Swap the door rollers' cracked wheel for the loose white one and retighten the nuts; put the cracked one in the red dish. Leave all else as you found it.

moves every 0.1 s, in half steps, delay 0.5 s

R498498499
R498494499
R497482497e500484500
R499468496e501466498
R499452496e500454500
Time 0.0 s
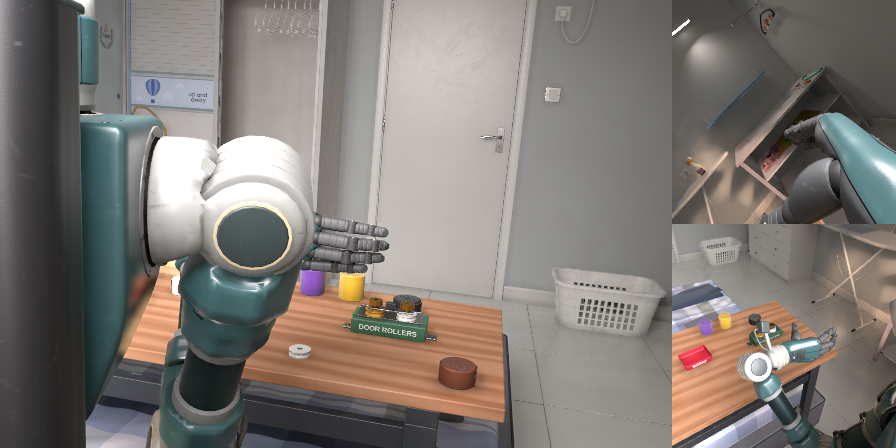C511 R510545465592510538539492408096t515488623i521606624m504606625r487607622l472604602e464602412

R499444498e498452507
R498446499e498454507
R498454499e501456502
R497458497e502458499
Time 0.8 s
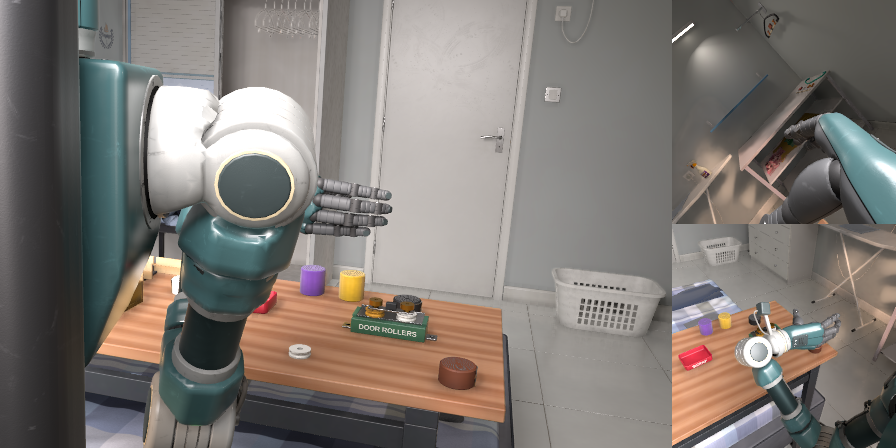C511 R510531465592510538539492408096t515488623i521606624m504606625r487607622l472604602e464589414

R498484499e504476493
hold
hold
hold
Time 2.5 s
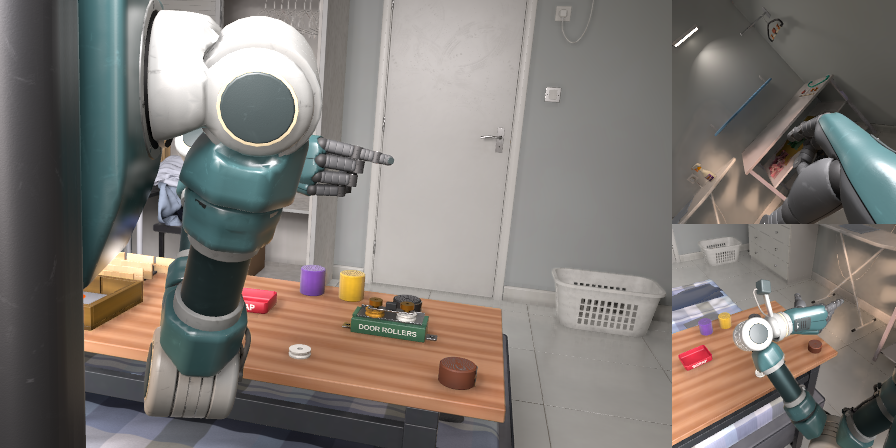C511 R510520465592510538539492408072t515488623i515605624m506544578r490540575l478537572e464577412

R500488500504500491500r500500499l500500499
R502482501504500484500
R503474503507500480500
R503468505508498475500e526504504
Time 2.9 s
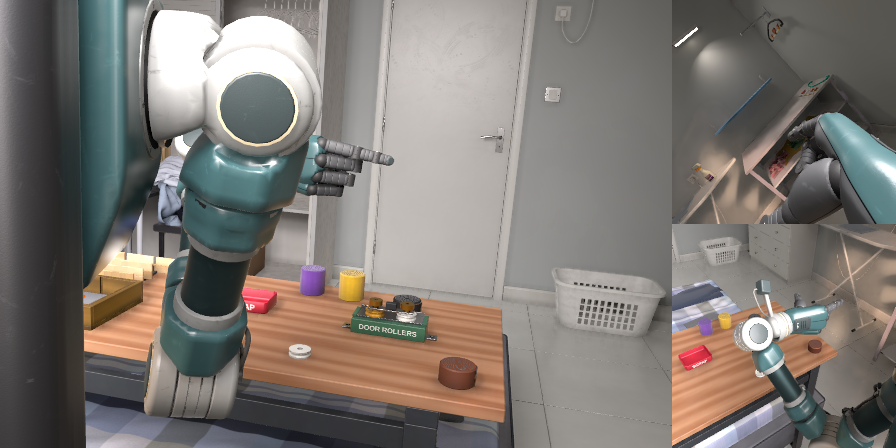C511 R510520465592510538539492408072t515488623i515605624m506543574r490540567l479539561e464577412

R502460508510498468500e532504504
R500456508511496462500e542506503
R497450511512494458500e552506503
R493448512510494452500e559504503
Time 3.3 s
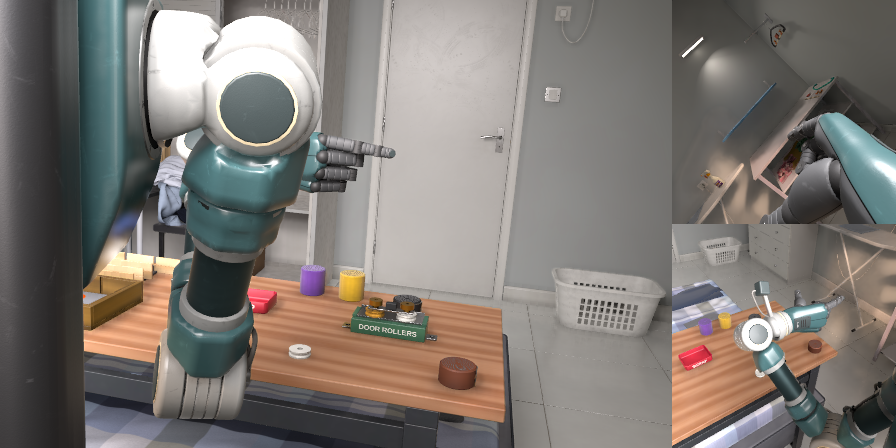C511 R511516466592500538538491408072t515488623i515605624m506543574r490540566l479539560e468578413

R487444514511494447500e565502504
R479446516510490442500e571500502
R472446520509488438500e577496501
R465452524506488434500e583492501
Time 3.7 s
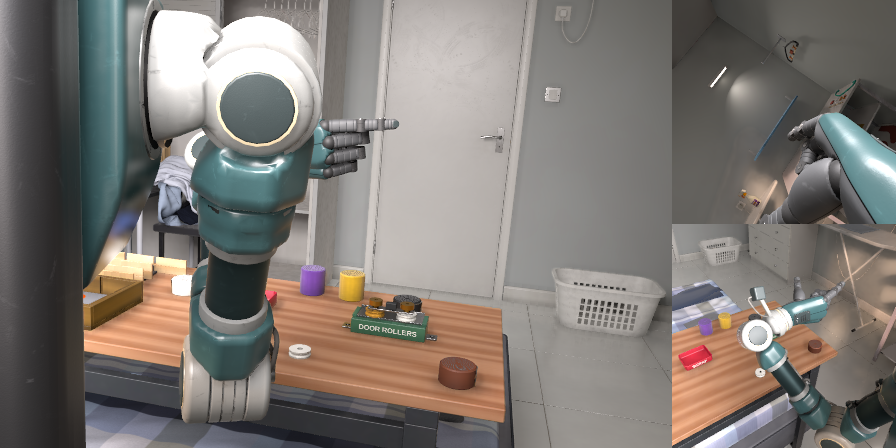C511 R511507468588473540538488408072t515488623i515605624m506543574r490540566l478539560e476579414

R460458527503486433500e589486499
R455468533498484430500e592482497
R450478538493482427500e595474494
R447490543487482425500e599468491
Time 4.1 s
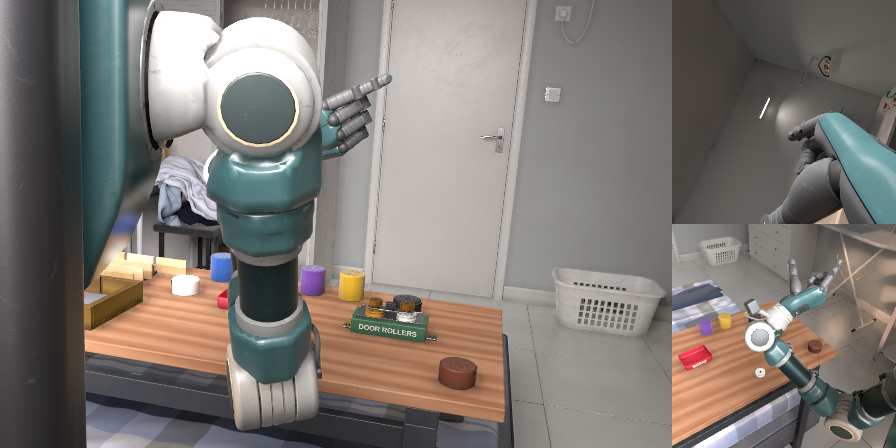C511 R507494472567438542537479409072t515488623i515605624m506543574r490540566l478539560e490579414

R448504547482482424500e601460490
R452520552476482424500e602452488
R457536559470484425500e600444488
R469550562464486427500e599436484
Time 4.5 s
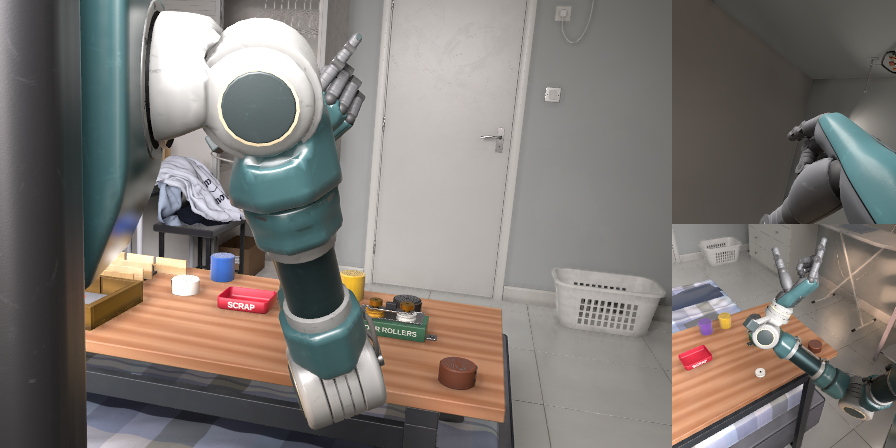C511 R496486480524415547532461414072t515488623i515605624m506543574r490540566l478539560e509575414

R484564566456490427500e597426483
R506574569450496428500e594418480
R527584571445504432500e588410479
R554590581438512438500e580400481
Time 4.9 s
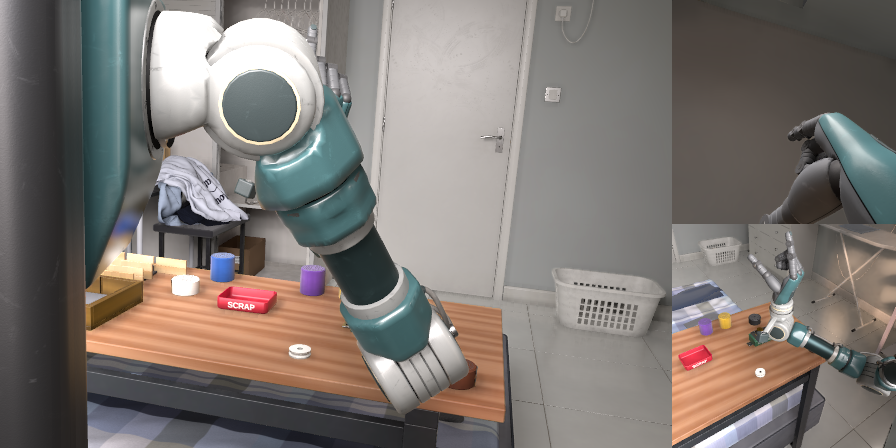C511 R484491492472425561514435426072t515488623i515605624m506543574r490540566l478539560e529565412

R582588592430524446500e569398486
R600572598427536465500e548414496
R599554594432546487500
R586538585441548505500
